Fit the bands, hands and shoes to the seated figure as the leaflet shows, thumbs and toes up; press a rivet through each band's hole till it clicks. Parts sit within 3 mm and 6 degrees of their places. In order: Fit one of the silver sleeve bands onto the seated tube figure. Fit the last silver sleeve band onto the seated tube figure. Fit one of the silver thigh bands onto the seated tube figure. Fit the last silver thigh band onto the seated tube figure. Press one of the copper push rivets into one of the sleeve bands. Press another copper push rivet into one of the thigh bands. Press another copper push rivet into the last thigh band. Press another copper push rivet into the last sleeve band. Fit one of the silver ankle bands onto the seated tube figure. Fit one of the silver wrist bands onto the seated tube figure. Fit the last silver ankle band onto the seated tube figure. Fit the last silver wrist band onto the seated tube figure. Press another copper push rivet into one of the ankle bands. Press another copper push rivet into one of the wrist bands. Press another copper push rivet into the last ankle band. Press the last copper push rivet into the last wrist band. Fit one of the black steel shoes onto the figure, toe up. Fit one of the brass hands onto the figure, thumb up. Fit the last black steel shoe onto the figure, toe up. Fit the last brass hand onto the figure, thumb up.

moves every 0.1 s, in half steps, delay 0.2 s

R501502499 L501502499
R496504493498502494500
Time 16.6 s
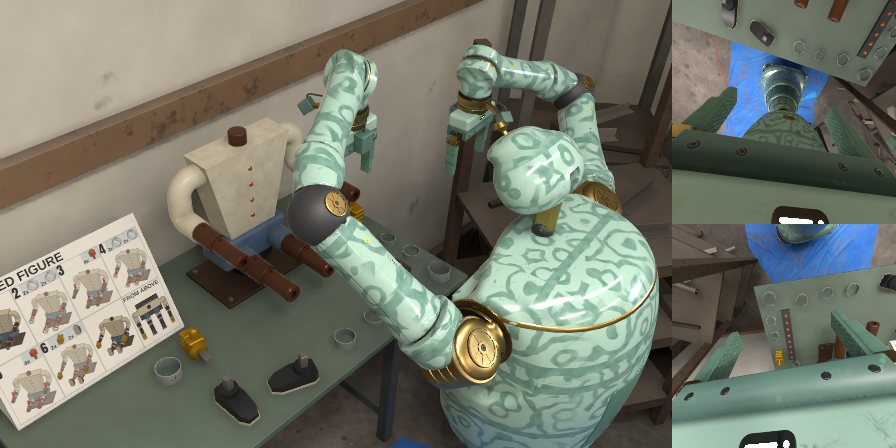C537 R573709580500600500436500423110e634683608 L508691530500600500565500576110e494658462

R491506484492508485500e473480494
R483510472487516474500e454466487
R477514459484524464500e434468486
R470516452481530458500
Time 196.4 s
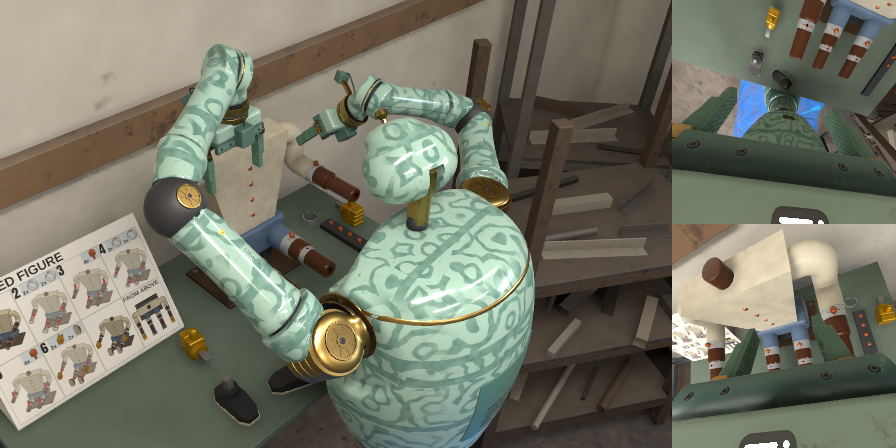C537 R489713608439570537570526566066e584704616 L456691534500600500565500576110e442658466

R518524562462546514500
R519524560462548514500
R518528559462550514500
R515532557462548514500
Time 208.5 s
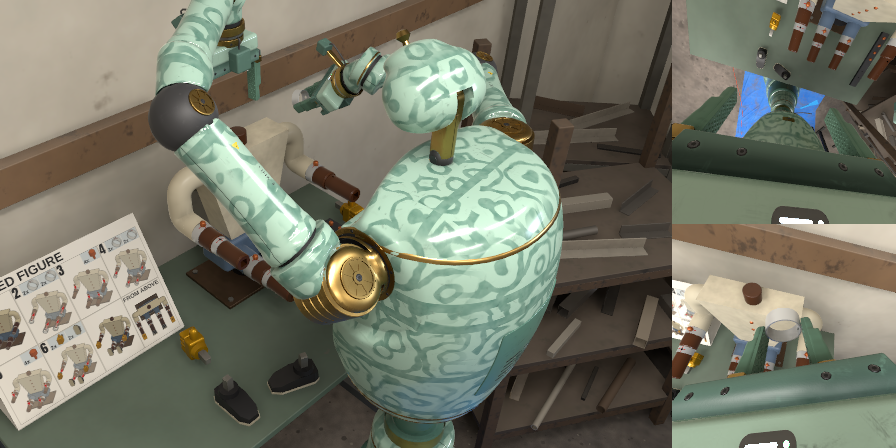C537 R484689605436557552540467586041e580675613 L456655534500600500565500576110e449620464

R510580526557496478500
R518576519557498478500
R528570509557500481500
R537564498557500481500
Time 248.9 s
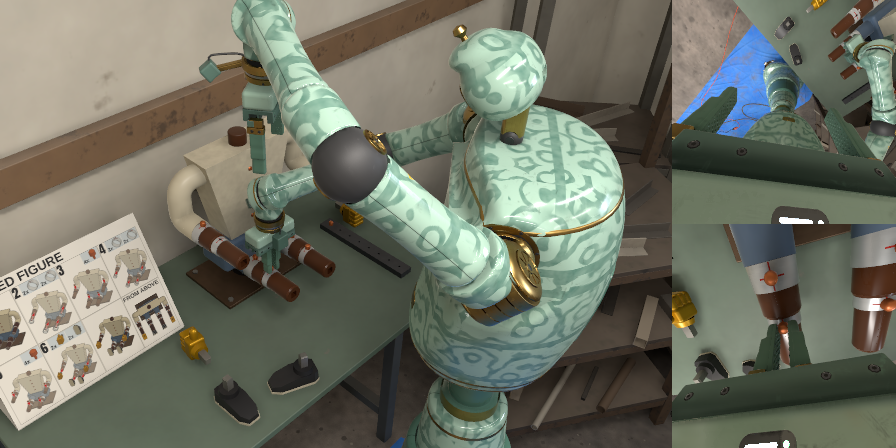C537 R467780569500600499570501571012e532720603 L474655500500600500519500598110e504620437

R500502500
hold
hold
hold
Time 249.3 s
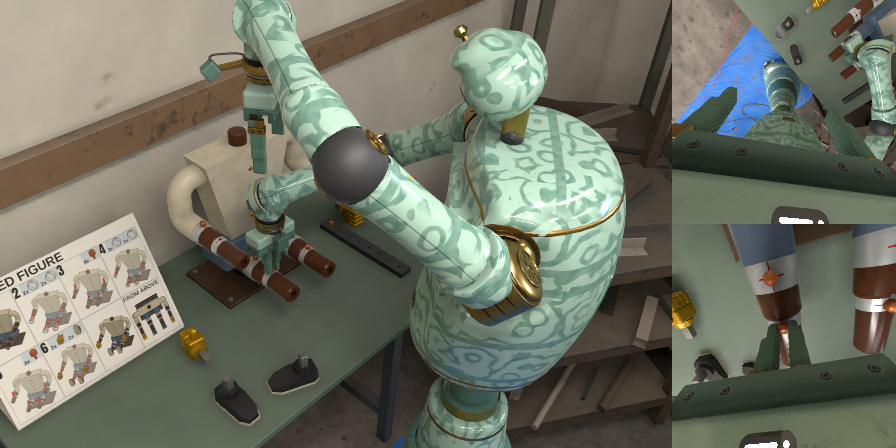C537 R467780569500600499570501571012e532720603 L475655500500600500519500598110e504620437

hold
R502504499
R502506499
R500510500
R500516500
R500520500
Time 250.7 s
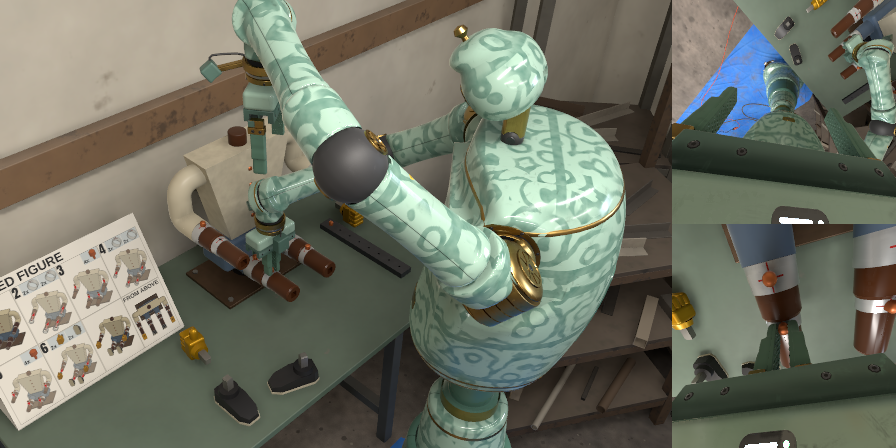C537 R467781569500600499570501571012e532721602 L474655500500600500519500598110e504620437

hold
hold
R499494498500500500510
R499492498
R499486498
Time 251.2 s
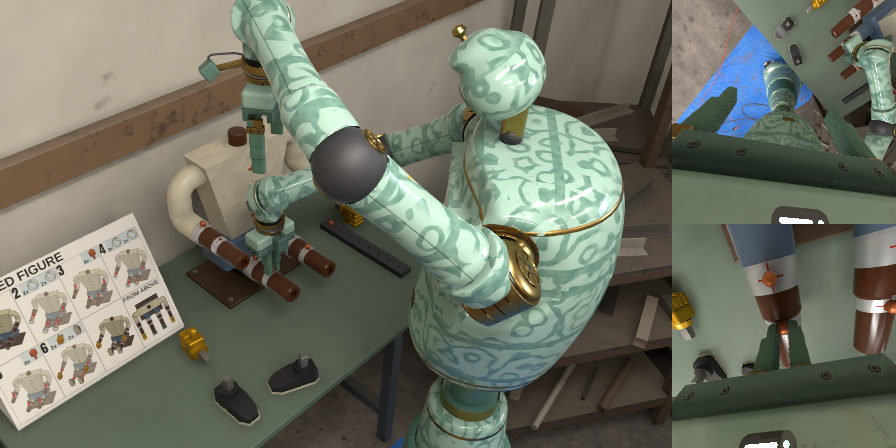C537 R467781569500600499570501571012e532721602 L474655500500600500519500598110e504620437

R503488501
R503474501
R501462502
R501472502
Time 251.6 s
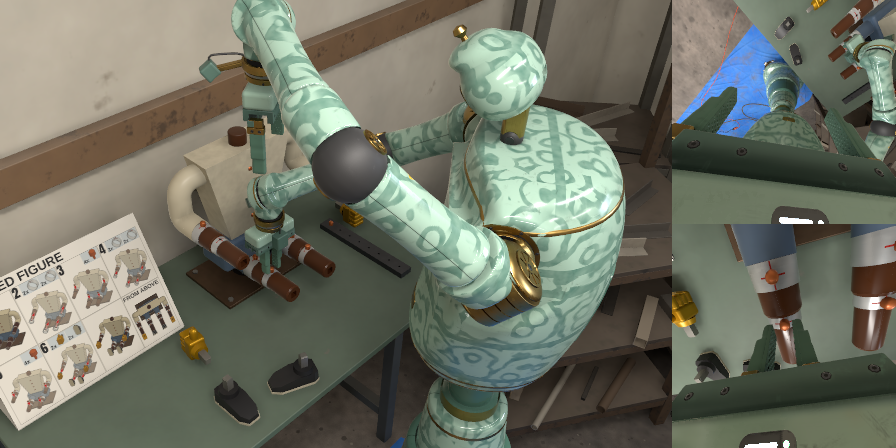C537 R467778568500600499570501571022e532720603 L474655500500600500519500598110e504620437

hold
hold
hold
R510488513
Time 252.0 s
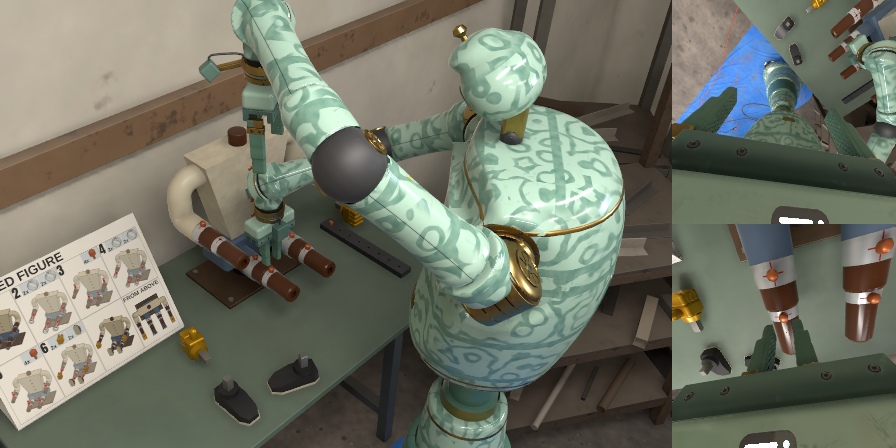C537 R467773569500600499570501571022e531717605 L474655500500600500519500598110e504620437

R522470528501500502500
R535448544500500504500
R545434557500500504500
R552426567500504504500
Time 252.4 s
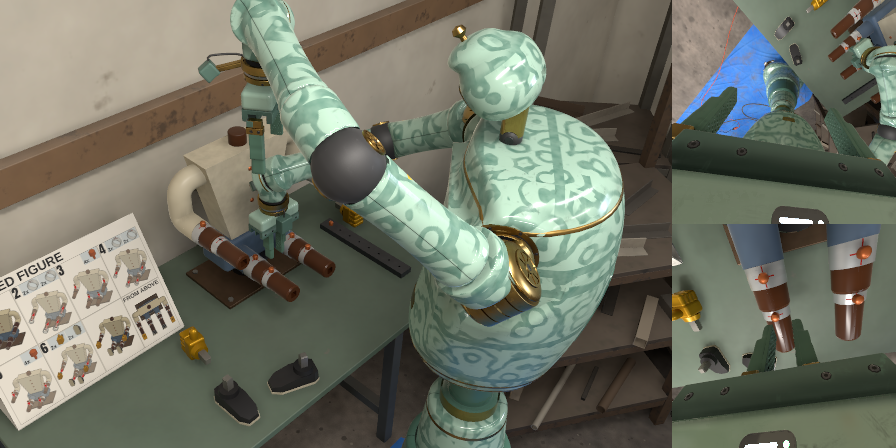C537 R470768573499600499570502571022e533716609 L474655500500600500519500598110e504620437

R557424574500506504500
R557426580499510503500
R555430585496514500503
R554436593493520499500
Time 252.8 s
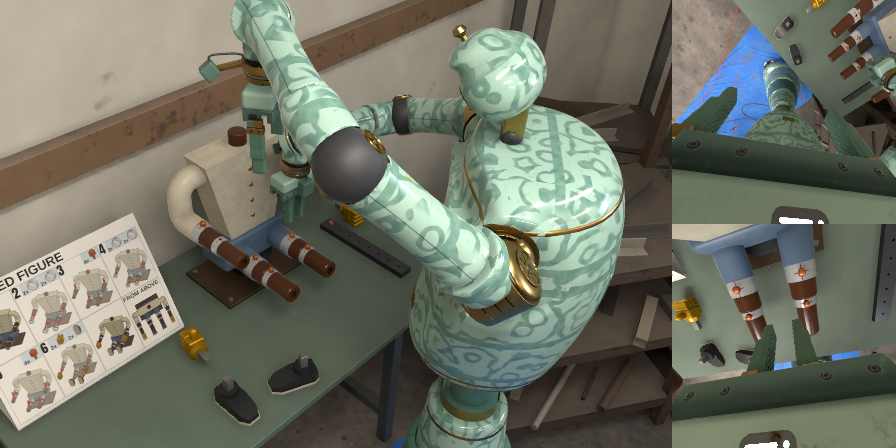C537 R481752587494600499572505569022e545707624 L474655500500600500519500598110e504620437

R554446599492526497500
R556462603491532495500
R557478606489536494500
R559502605490540491500
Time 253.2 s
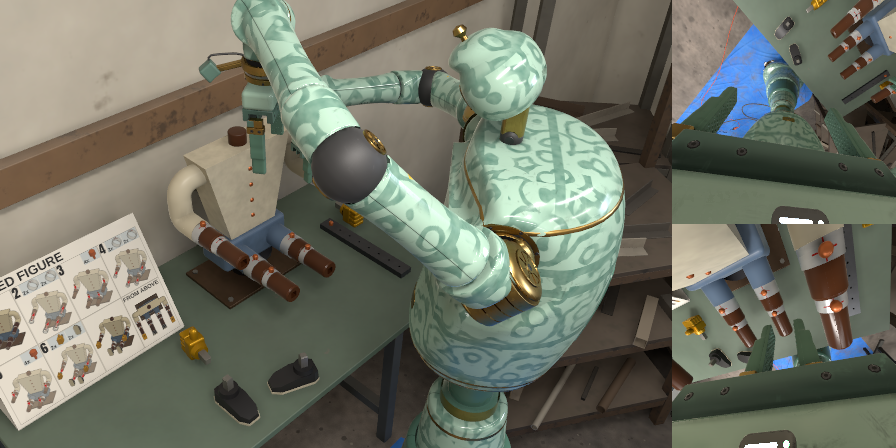C537 R492739608494600496582508556025e561694636 L474655500500600500519500598110e504620437

R557528602493544488500
R550558590495544487500
R541582578497540488500
R526600567502538490500
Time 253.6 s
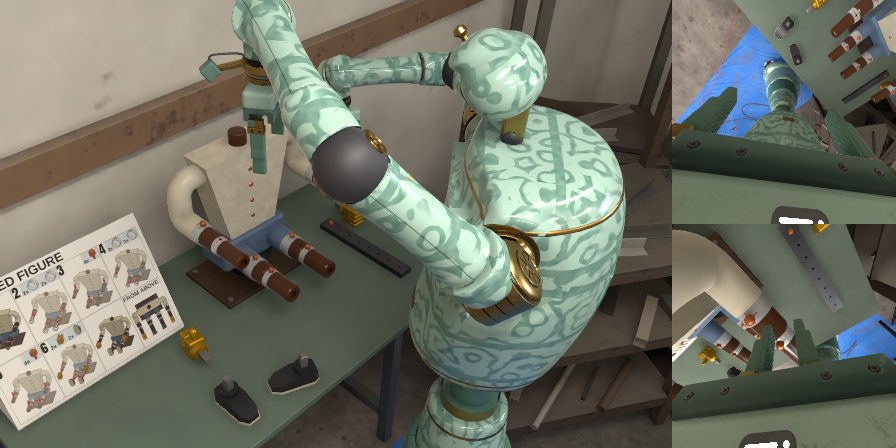C537 R504741630498599490596504528025e577685640 L475655500500600500519500598110e504620437

R509610559506536493500
R492616549507532497500
R483620542509530501500
R480622536510528502500
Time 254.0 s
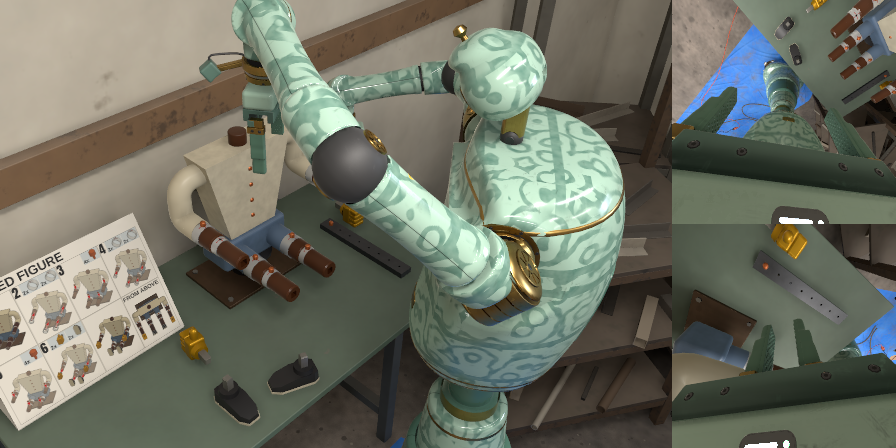C537 R508762644502599490600498500025e578689640 L475655500500600500519500598110e504620437

R479620533510524504500
R478614524510520504500
R481606517510514502500
R487582510508508503500
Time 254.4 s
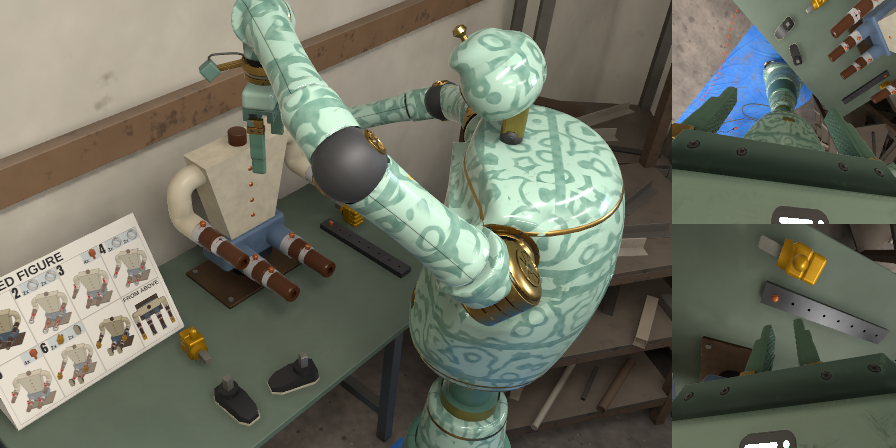C537 R504788652500600495598499480025e569703635 L474655500500600500519500598110e504620437

R491558504
R496530500
hold
hold
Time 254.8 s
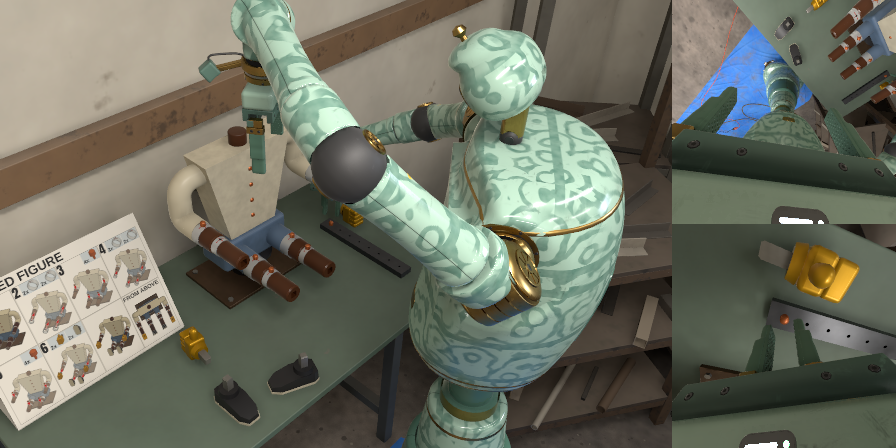C537 R502804654499600498597500474025e561713628 L474655500500600500519500598110e504620437

hold
hold
hold
R497502499
hold
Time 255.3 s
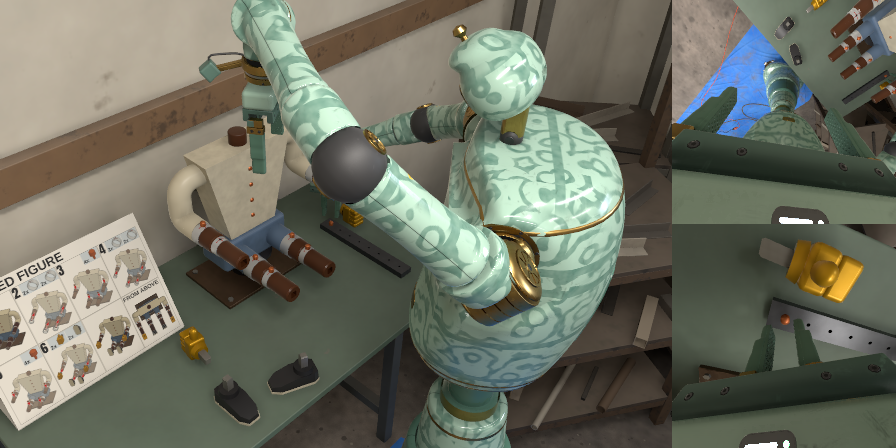C537 R502804654499600499597501475025e561714627 L474655500500600500519500598110e504620437

hold
hold
R501516497
R503528497500502500500
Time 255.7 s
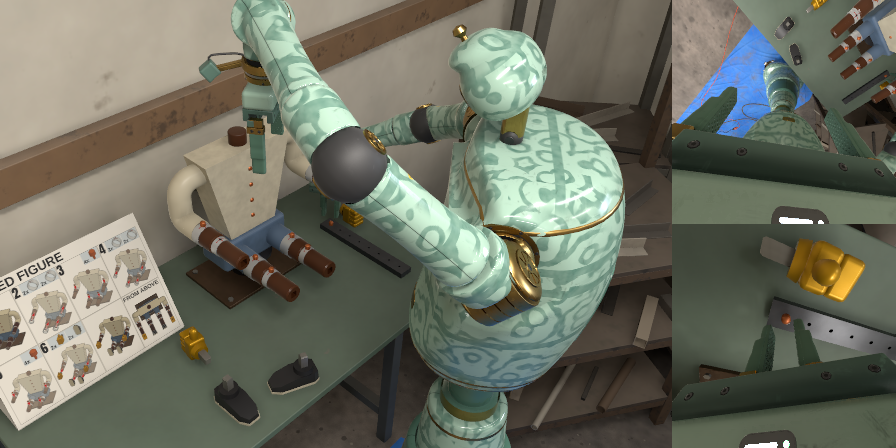C537 R502804653499600499597501475025e560714627 L474655500500600500519500598110e504620437

R503532497
R501528497
R500520500
R500514500
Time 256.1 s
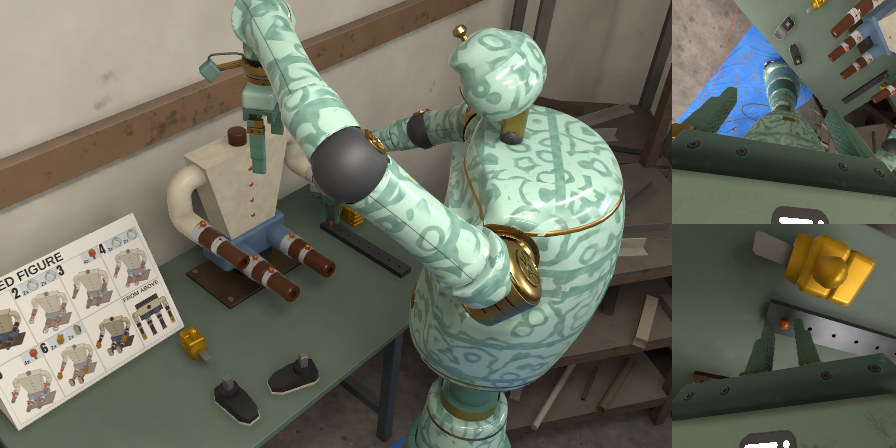C537 R502809653499600499597501474025e558717625 L474655500500600500519500598110e504620437

hold
hold
hold
R500504500500500500485
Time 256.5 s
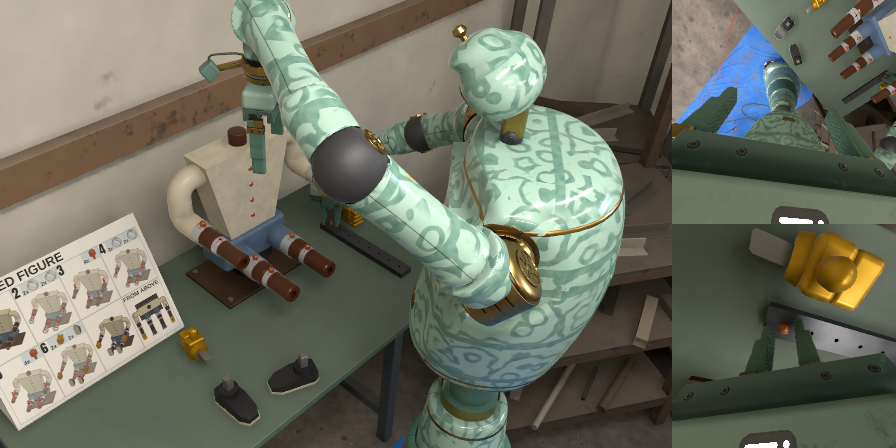C537 R502811653499600499597501474025e557718623 L474655500500600500519500598110e504620437

hold
R500502500
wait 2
R500502500500500500497
hold
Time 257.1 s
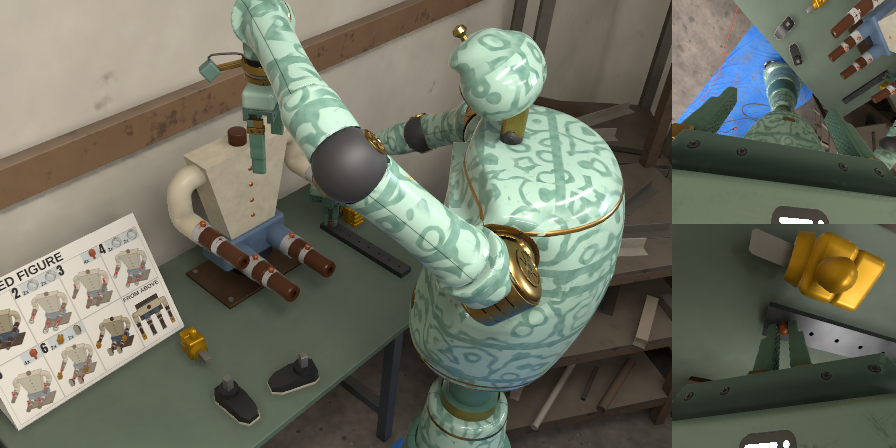C537 R502811653499600499597501474012e556718623 L474655500500600500519500598110e504620437

hold
R500480500
R502454499
R510428492497496499500
R519410483492490497500
R525394477489486494500
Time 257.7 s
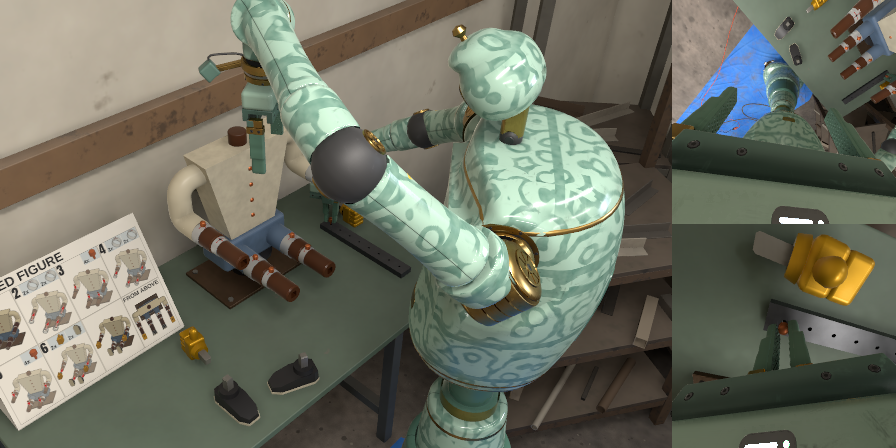C537 R502806653499600499597501474012e560716626 L474655500500600500519500598110e504620437

R528384473488482492500
R527378467486476493500
R523378460487474495500
R513380453488474496500
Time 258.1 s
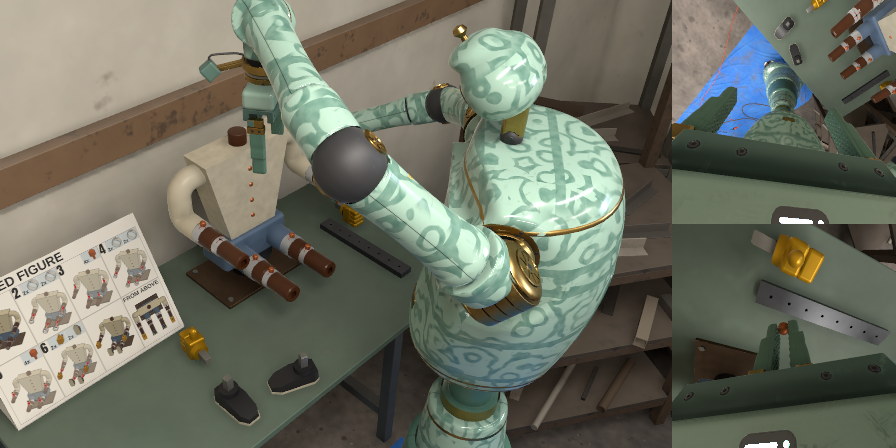C537 R507784648502600494599497484012e571703635 L474655500500600500519500598110e504620437

R501384450487472499500
R486388445488470503500
R471392441492470506500
R453402435493470509500
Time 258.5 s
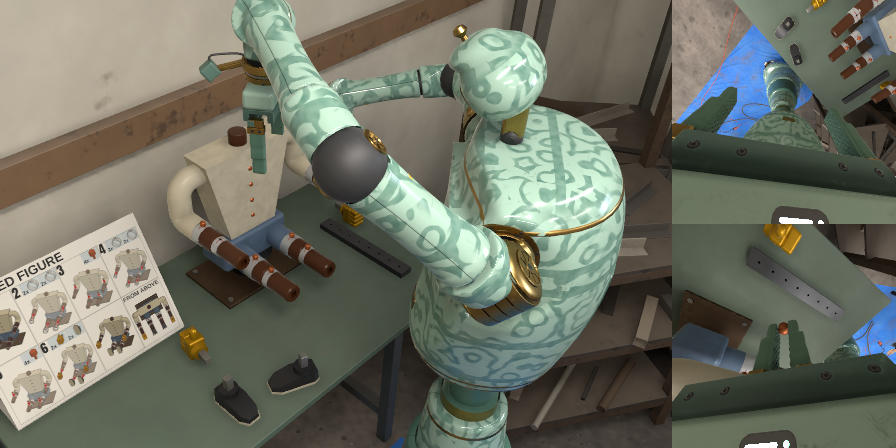C537 R509758639505599487600495504012e577690639 L475655500500600500519500598110e504620437

R441414427494468511500
R429434417494468511500
R421452409496470510500
R417472405497472508500
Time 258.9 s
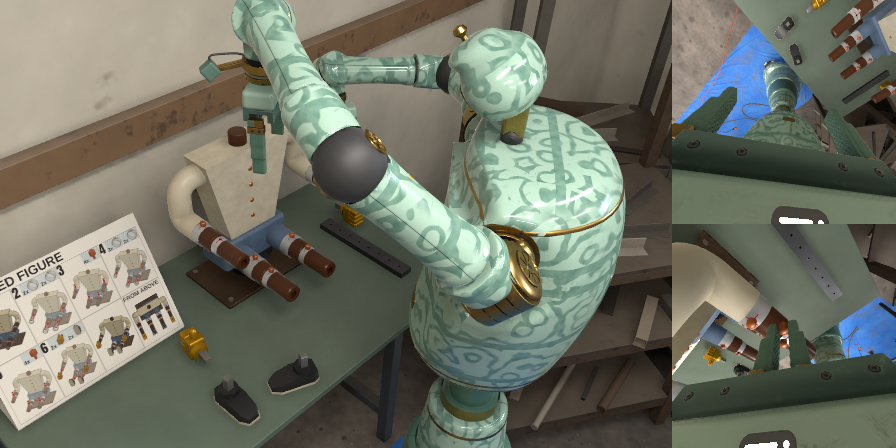C537 R501737626502599483596503527012e572688639 L475655500500600500519500598110e504620437

R416486403500472504500
R418496402502474504500
R418500402503478503500
R419502404504480505500
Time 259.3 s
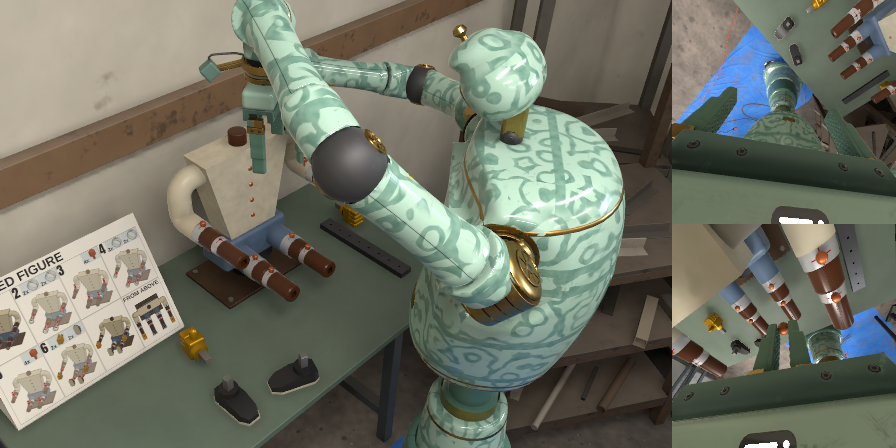C537 R483729606501598482588508547012e552693633 L474655500500600500519500598110e504620437

R418504402507480506500
R419508404509482505500
R418508402510486504500
R420510401510488504500
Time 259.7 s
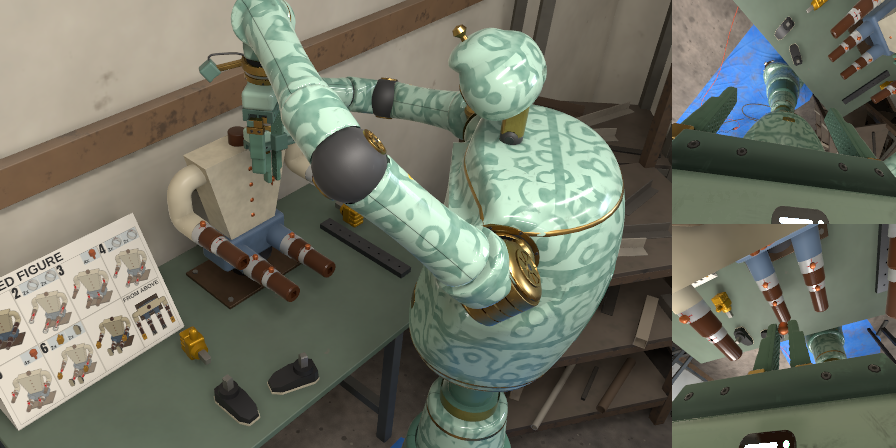C537 R466729585501599485579508561012e531695619 L474655500500600500519500598110e504620437

R427512403512488504500
R439520415512490504500
R452526431510494504500
R470532458
